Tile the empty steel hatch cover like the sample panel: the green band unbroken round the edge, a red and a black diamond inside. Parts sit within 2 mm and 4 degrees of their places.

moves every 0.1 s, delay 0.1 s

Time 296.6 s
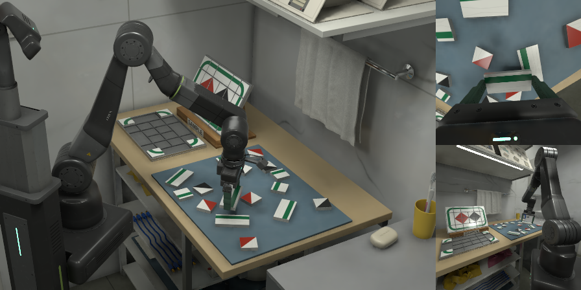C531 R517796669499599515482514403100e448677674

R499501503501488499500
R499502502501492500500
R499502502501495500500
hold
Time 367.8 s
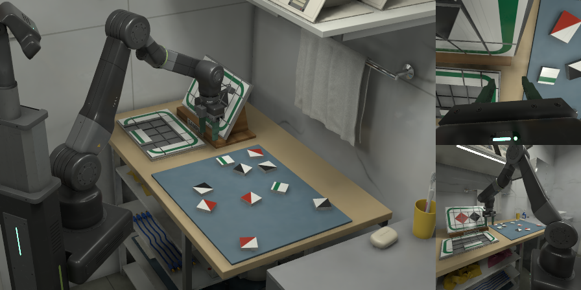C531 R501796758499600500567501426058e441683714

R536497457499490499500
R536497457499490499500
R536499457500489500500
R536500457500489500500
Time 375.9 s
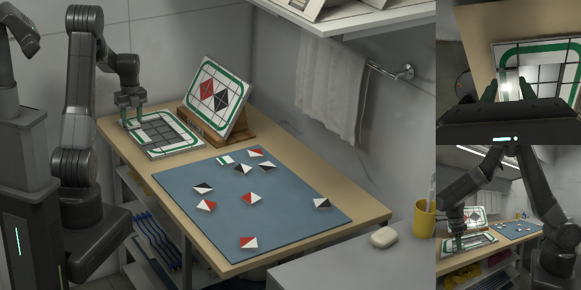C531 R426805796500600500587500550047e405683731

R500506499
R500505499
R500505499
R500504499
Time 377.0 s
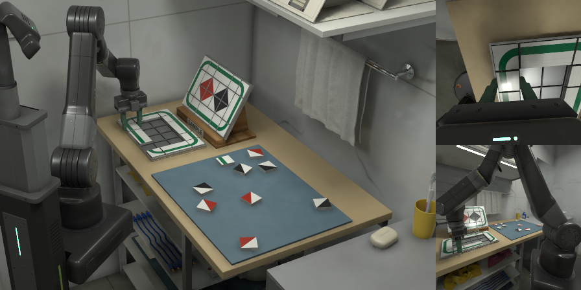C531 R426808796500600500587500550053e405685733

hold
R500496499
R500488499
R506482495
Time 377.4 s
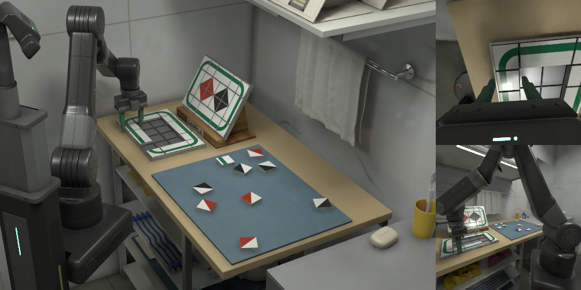C531 R426807796500600500587500550058e405685733

R515480488500501500500
R527482481
R536486475
R541489471
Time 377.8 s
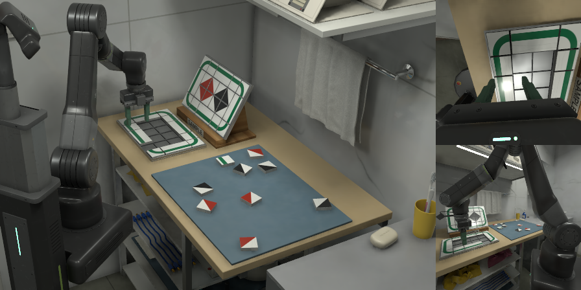C531 R435799791500600500587500549058e408681727

R542491470500501500500
R542493469
R543495469500501499500
R543496470
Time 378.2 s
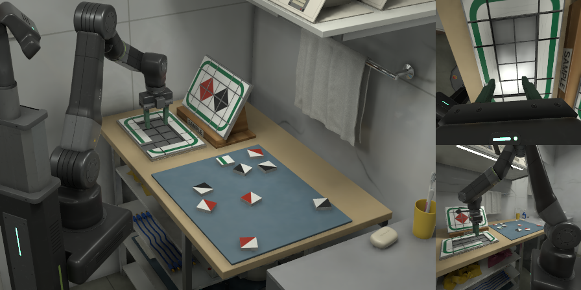C531 R453796779499600500588501548058e415678719

R542497470
R542498469500501500500
R543498469
R543499470
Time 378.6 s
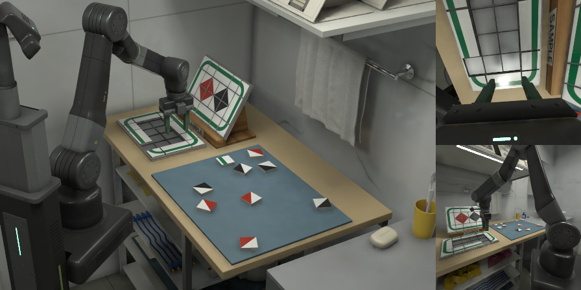C531 R474795765499600501588500547058e425677713

R542500470499501499500
R542501470
R542503470500501499500
R541504470
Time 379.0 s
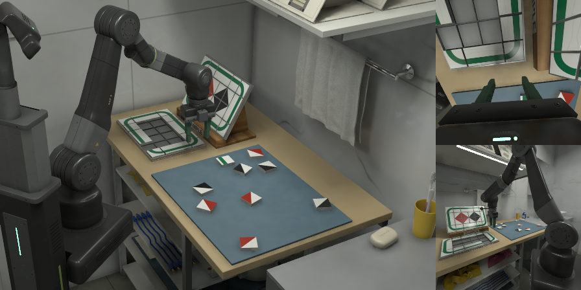C531 R490796754499600500589500546058e432678711

R540505471500501500500
R535507474
R529509479
R521510485
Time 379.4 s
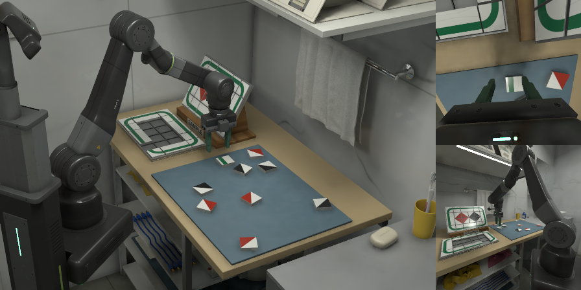C531 R509799742499600501589501545058e444682709

R512510491
R505510495500501499500
R501509498
R499509499
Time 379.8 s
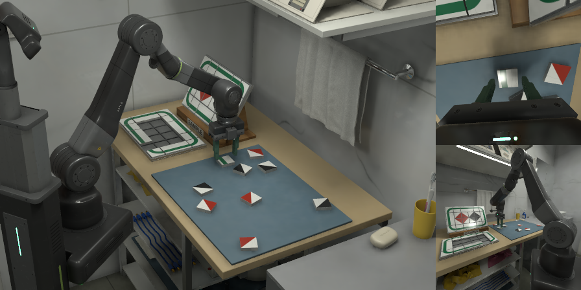C531 R512803739499600501590500545058e448684710

R499508500
R499506500
R499503500
R498502499
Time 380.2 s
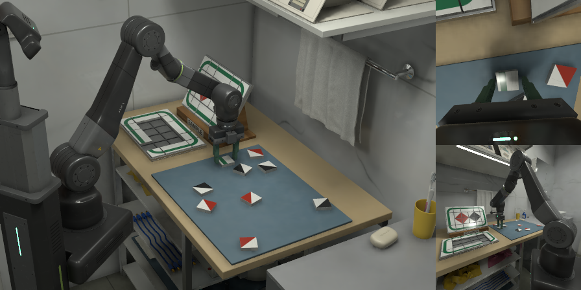C531 R512807740500600500590500545058e450686711

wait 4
R499499500
R498499500
hold
hold
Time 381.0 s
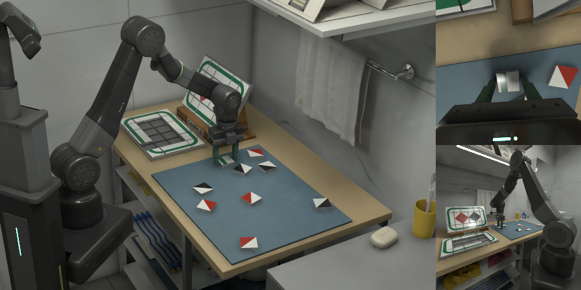C531 R512807740500600500590500544058e450686711

R499498500
hold
R499499500500500500460
R499500500500500500460
R499499500500500500460
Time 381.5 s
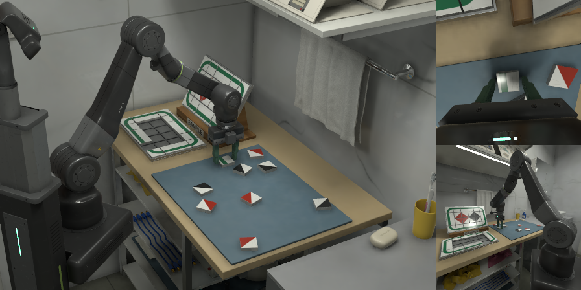C531 R512807740499600500590500544058e450686711

R499499499
hold
R499499499500500499460
R499498500500500500490
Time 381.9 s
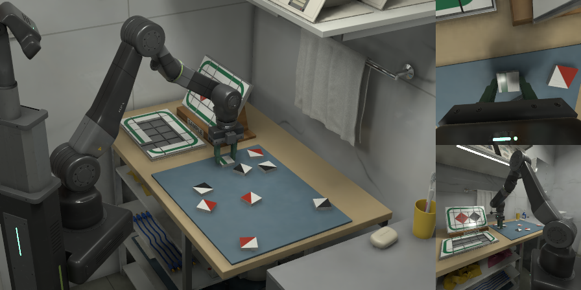C531 R512807740500600500590500545047e450686711

R499491500500500500490
R497484500500500500490
R487479503
R476478508500499500500
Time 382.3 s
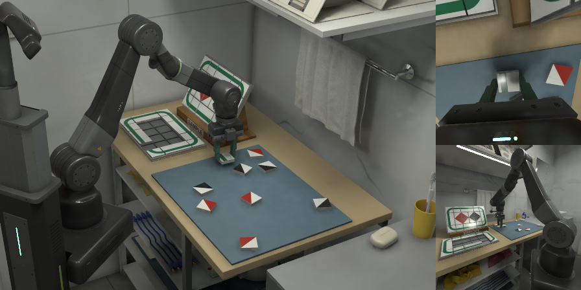C531 R510802740500600500590500545047e446683709

R463482514
R454487517500499500500
R449492518500499500500
R449495518
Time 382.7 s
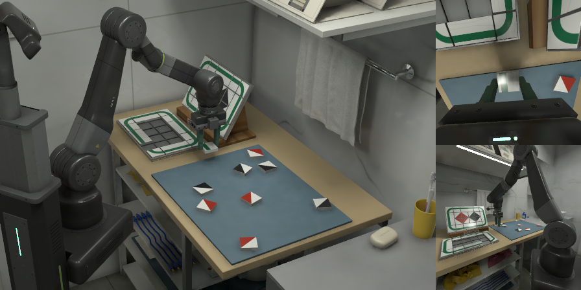C531 R495796746500600500589500546047e437679708

R449497518500499500500
R449499518500498501500
R449501518501498501500
R450503518
